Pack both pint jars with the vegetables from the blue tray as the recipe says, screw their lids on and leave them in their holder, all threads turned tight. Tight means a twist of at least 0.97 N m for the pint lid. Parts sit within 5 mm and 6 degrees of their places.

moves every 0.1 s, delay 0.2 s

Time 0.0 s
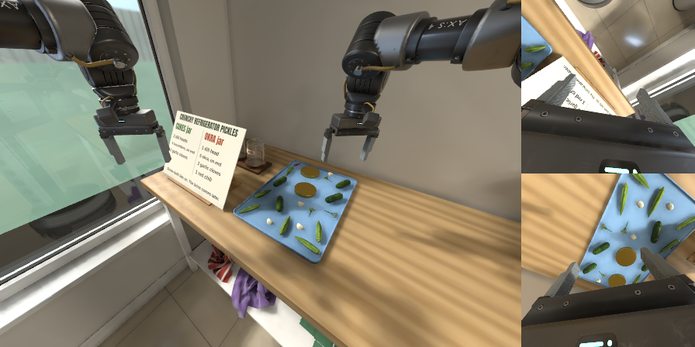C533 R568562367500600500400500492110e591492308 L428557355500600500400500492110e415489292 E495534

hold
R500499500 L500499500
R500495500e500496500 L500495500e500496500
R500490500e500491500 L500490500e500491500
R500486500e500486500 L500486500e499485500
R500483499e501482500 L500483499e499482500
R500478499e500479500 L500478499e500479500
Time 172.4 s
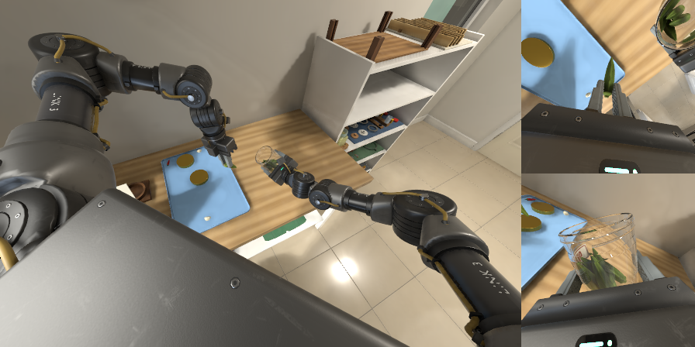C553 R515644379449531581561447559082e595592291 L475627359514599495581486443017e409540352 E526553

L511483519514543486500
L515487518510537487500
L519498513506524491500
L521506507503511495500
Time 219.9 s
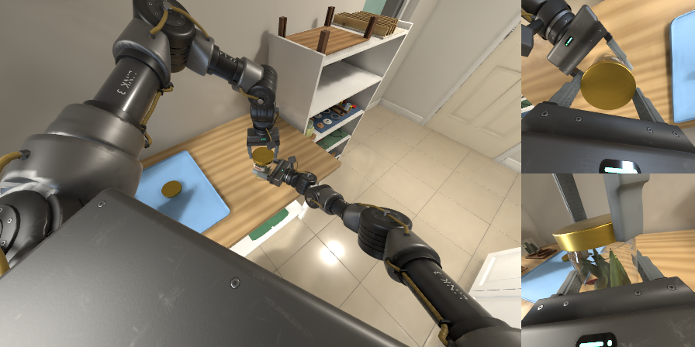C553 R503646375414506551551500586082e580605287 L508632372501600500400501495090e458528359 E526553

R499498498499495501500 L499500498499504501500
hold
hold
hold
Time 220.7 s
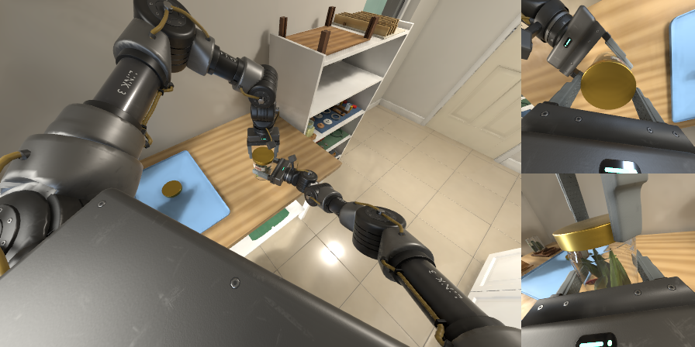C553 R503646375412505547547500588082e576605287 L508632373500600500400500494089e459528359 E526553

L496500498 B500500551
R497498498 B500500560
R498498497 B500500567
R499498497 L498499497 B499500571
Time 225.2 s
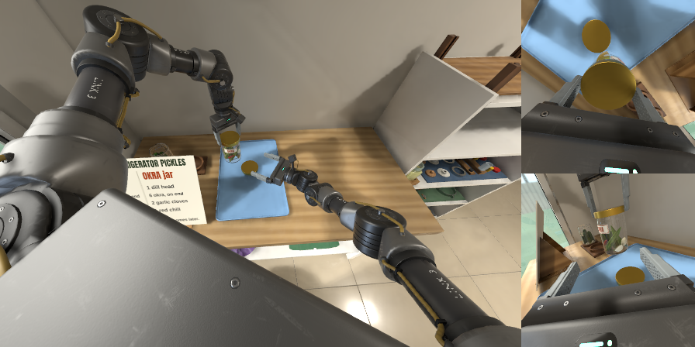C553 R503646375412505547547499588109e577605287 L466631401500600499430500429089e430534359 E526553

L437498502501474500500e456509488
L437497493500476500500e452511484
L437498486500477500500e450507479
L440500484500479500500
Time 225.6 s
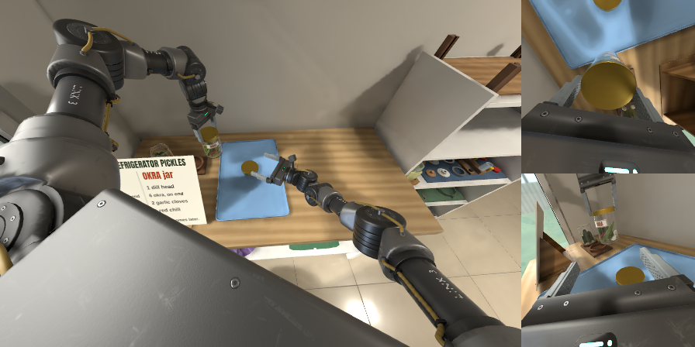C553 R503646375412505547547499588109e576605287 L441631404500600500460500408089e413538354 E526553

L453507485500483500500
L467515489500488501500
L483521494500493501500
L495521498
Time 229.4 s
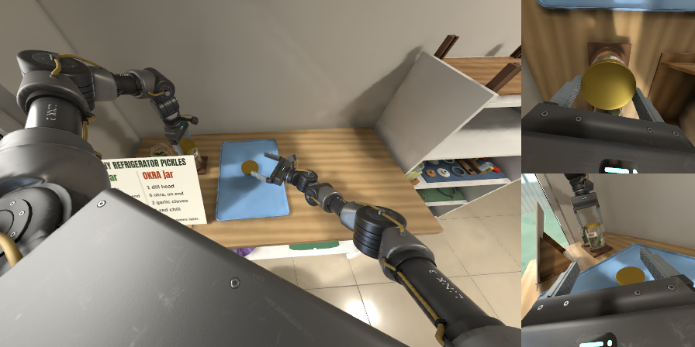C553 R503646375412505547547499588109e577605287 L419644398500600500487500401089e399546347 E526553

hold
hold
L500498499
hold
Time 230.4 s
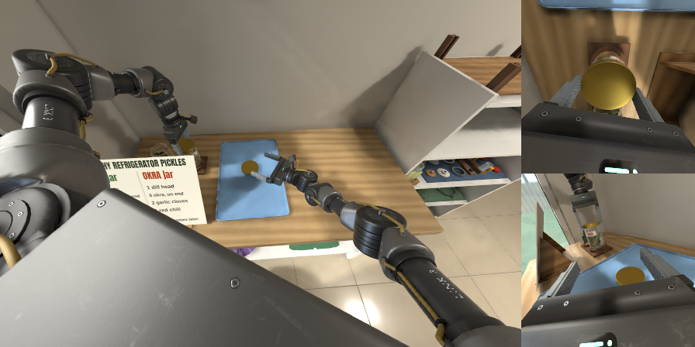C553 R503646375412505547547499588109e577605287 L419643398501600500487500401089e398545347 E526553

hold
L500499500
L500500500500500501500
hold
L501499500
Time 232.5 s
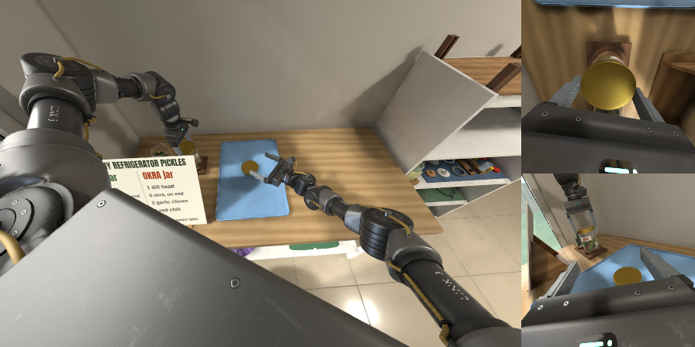C553 R503645376419505558558499581109e582605286 L418647397500600500487500401097e399547347 E526553

R503499503499518500500 L499497500
R503499502500509500500 L499484500500499499500
R501500501 L495471500500495500500
R501500500500501500500 L478472500500481500500
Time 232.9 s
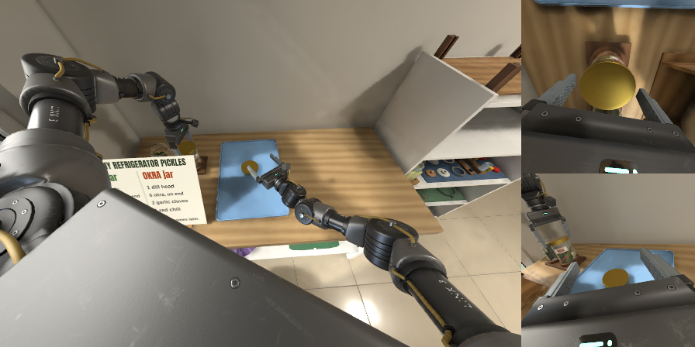C553 R505644377444506583583500556109e584611282 L418647397500600500487500401109e399547348 E526553

L459481499500466500500
L443491497500458500500
L439497495500459500500
L450500495500468500500
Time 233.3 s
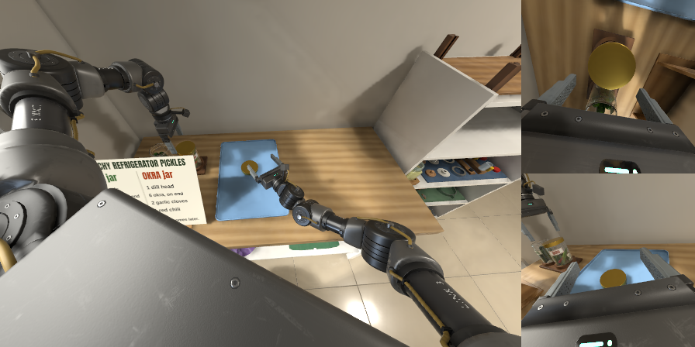C553 R505644378447506585585500553109e582611281 L406636398500600500520500402109e390544342 E526553

L465500495500478500500
L483499497500490501500
L494499499500497501500
hold
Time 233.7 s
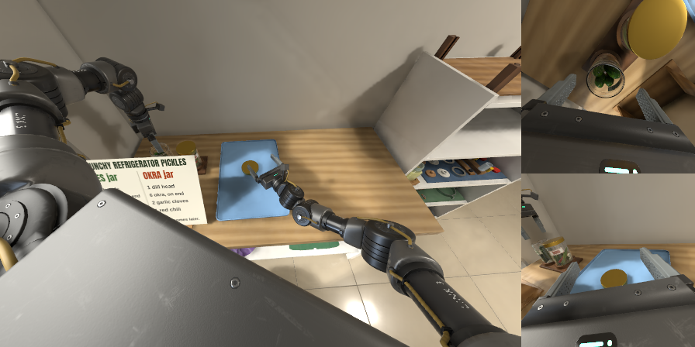C553 R505644377447506585585500553109e584611281 L390636396501600500556500417109e387546338 E526553

hold
hold
hold
hold
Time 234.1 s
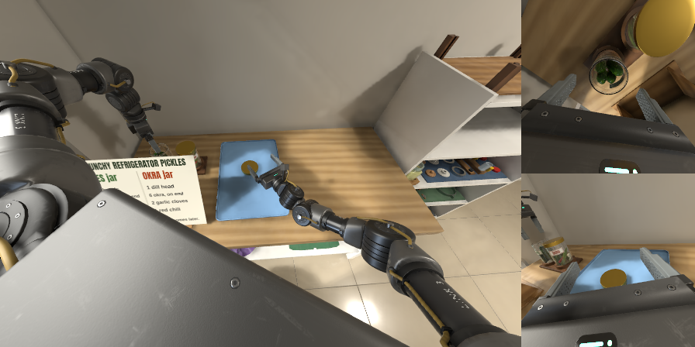C553 R505644377447506585585500553109e583611281 L387636395500600500558500419109e386546338 E526553

R500499499
hold
R499499500 L500500501
hold
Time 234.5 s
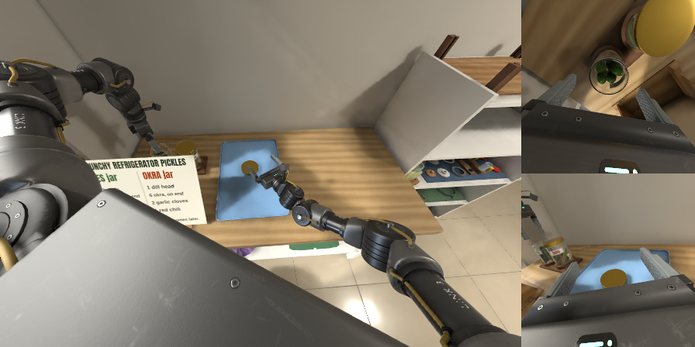C553 R505644377447506585585500553109e583611281 L388636395500600500558500419109e386546338 E526553

hold
hold
R501500499501500500500 L500510499
R502500499 L500520498500499500500
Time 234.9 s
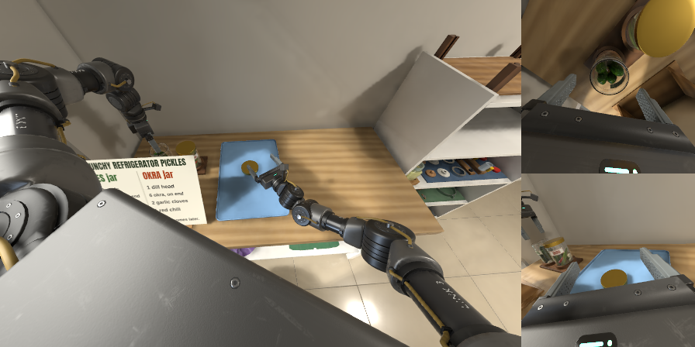C553 R505644377447506585585500553109e583611281 L388636396500600500558500419109e386546338 E526553

L500526499
L501525500
L501523500
L501519500500500500461
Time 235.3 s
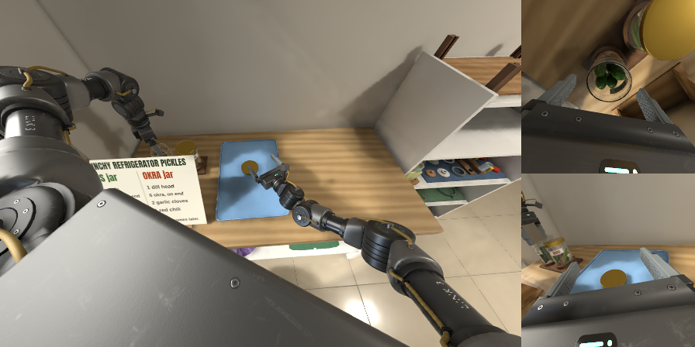C553 R505644377447505585585500553109e583611281 L388644396500600500559500419109e387549339 E526553

L500511499
hold
hold
hold
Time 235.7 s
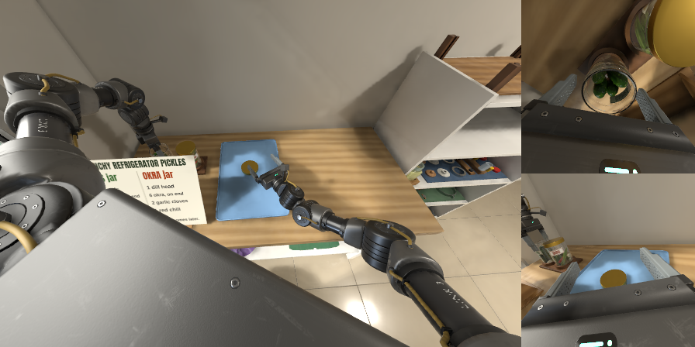C553 R505644377447505585585500553109e583611281 L388651395500600499559500419099e389553341 E526553

hold
L500498500
L500488500
L501474500
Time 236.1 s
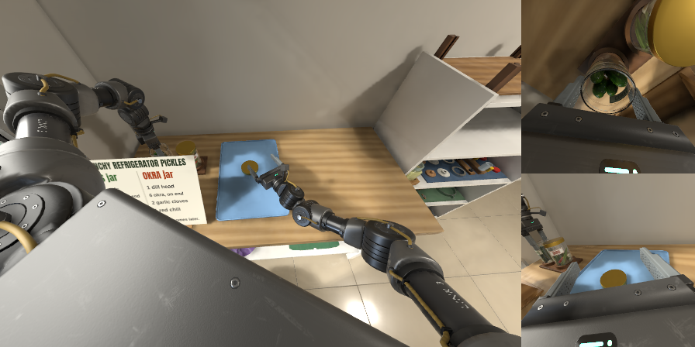C553 R505644377447505585585500553109e583611281 L388651395500600500559500419081e389553340 E526553

L501459500
R501499499 L501449499
L501443499
L503443499500502500500
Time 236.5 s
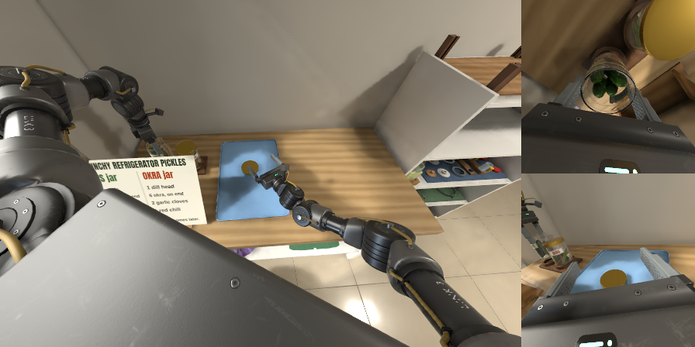C553 R505644377447505585585500553109e583611281 L388640395500600500559500419081e387549339 E526553

L516449497500512500500
L531458495500522500500
L547471491500526500500
L559484489500524500500
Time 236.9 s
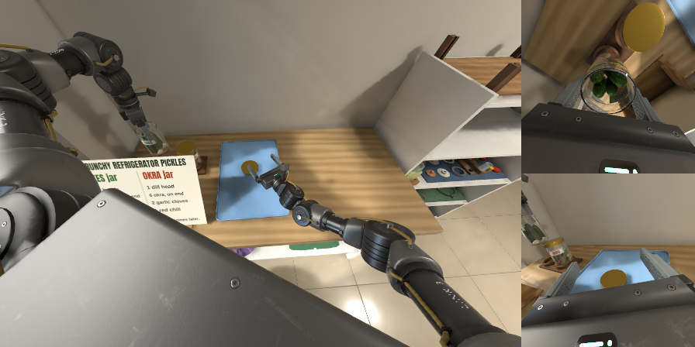C553 R505644377447505585585500553109e583611281 L394617394500600500546500411081e385538336 E526553

L565493487500520500500e511490508
L565496487500515500500e515489511
L564497488500511499500e520488514
L565497487500509499500e526483516
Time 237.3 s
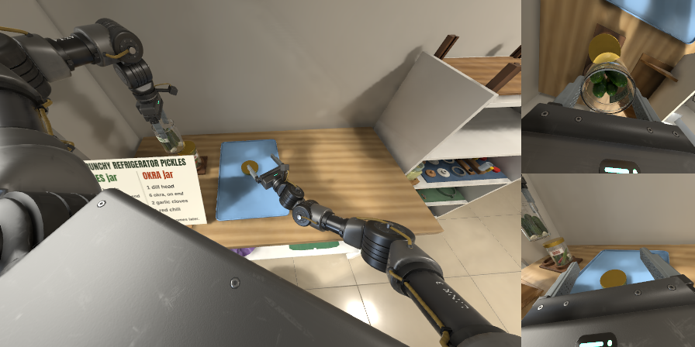C553 R505644377447505585585500553109e583611281 L414613390499600500520500402081e387534337 E526553

L565497487499509499500e532484519
L565496487500509500500e535487520
L565497487500509500500e538490520
L565498487500509500500e541492520
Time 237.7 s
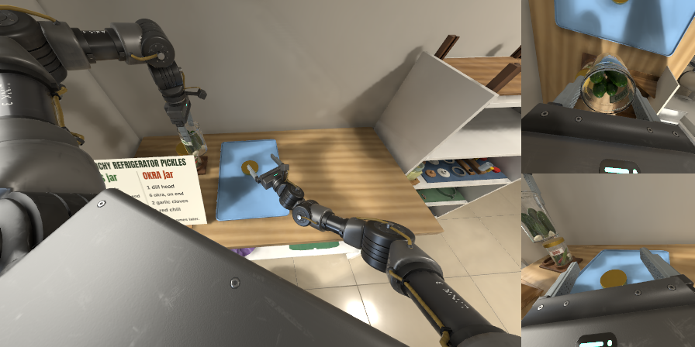C553 R505644377447505585585500553109e583611281 L444612385500600500505500400081e401528346 E526553

L565498487500509499500e545491519
L565498487500509499500
L564497487500509500500
L564497487500509500500
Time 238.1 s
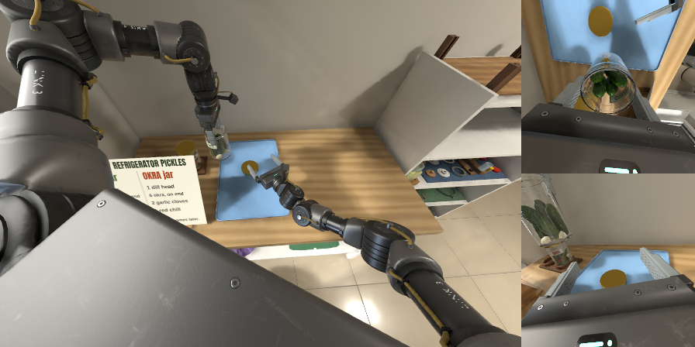C553 R505644377447505585585500553109e583611281 L467612380500600500494500400081e414525351 E526553

L565496487500509500500
L562498488500509500500
L554504489500510499500e549500504
L543513491500510499500e540506503
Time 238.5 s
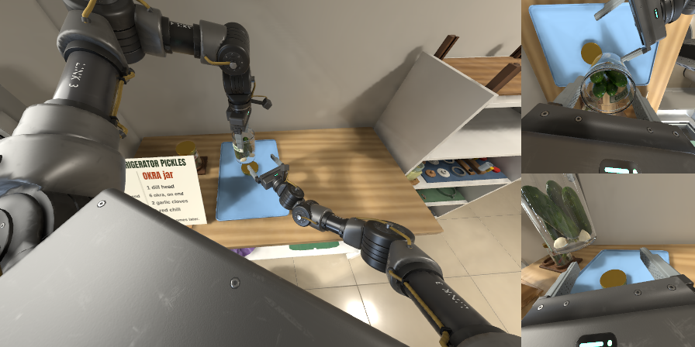C553 R505644377447505585585500553109e583611281 L493612375500600500481500402081e435523357 E526553

L525522495500510500500e527512503
L510529498500510500500e515517504
L501533500500510500500e505522505
L499534500500510499500
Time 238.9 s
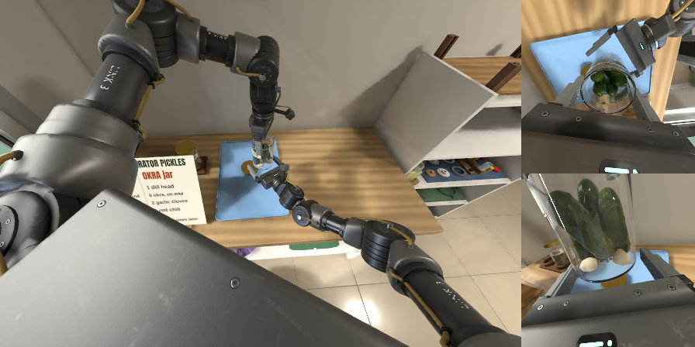C553 R505644377447505585585500553109e582611281 L508618373500600500467500405081e452525359 E526553

L499531499500509500500
R500499499500500501461 L500524499500507500500
L500514499
hold
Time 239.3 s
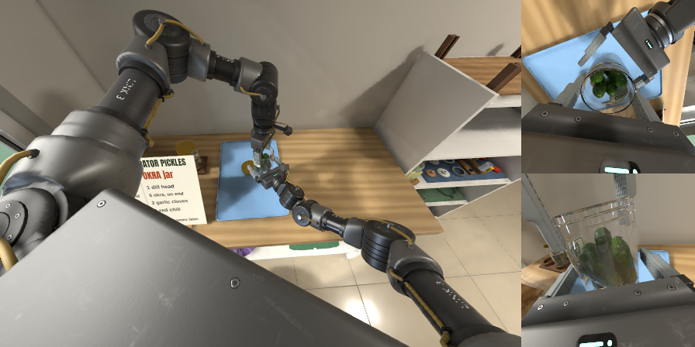C553 R505644377447505585585500553109e583611281 L509633372500600500454500411081e456536361 E526553

hold
hold
R500500499
hold
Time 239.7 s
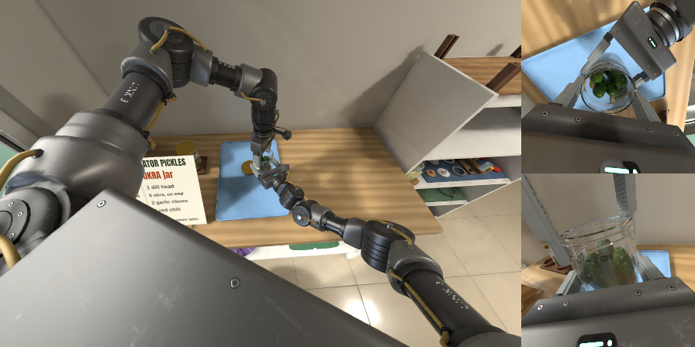C553 R505644377447505585585500553082e583611281 L508635372500600499453500412081e455537361 E526553

hold
L501500499501501500527
L500497498
L500484498
L499470499501498500500
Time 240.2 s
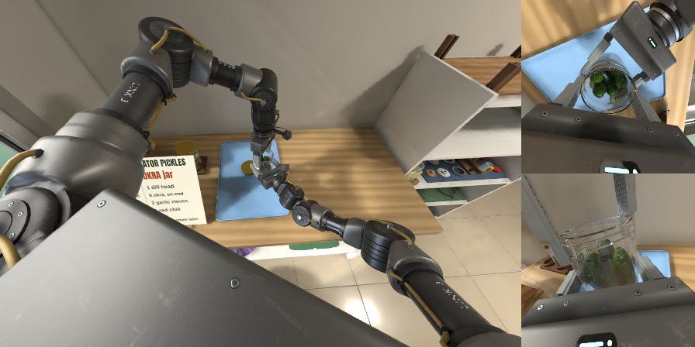C553 R505644377447505585585500553082e583612281 L509635372500600500453500412081e455537361 E526553

L496468500500485500500
L492474500500471500500
L489482502500460499500
L487489503500453498500e483496499
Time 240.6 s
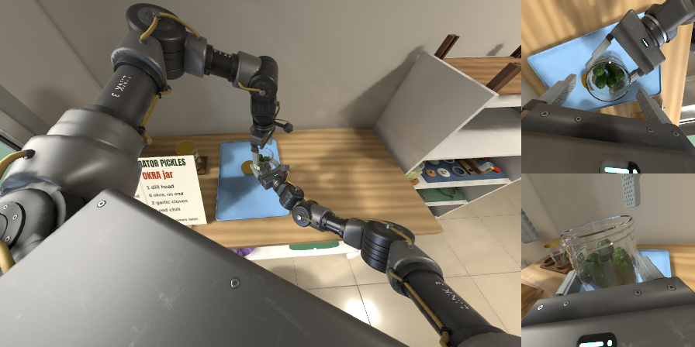C553 R505644377447505585585500553082e583612281 L508626372500600501460501408108e453531360 E526553

L487493503500450498500e486492498
L487492503500448499500e487493498
L487492504500449499500e487499499
L486494508501449499500e489495498
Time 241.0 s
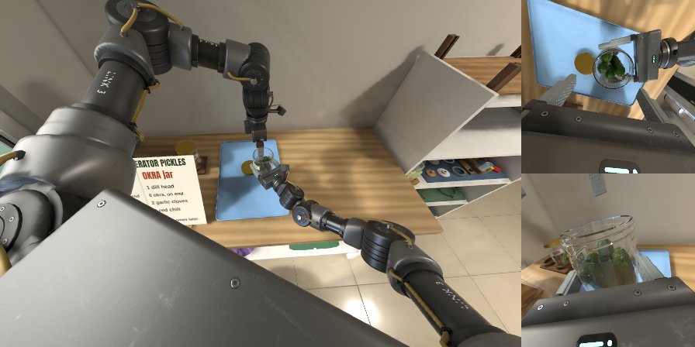C553 R505644377447505585585500553082e583611281 L503620373502600501522501403108e447529359 E526553

L483497519500449500500e493497499
L481501529499449500500e494502500
L482513535498450500500
L485526536498449500500
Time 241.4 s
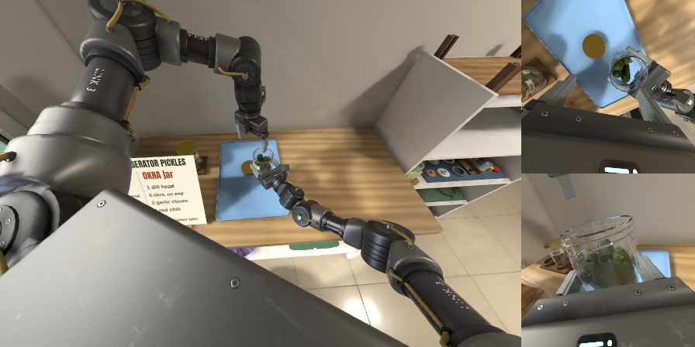C553 R505644377447505585585500553082e583612281 L497618378501600503582501443108e442527359 E526553

L492544526499450500500
L498559516500451500500
L502567508500454500500
L504567504501458500500
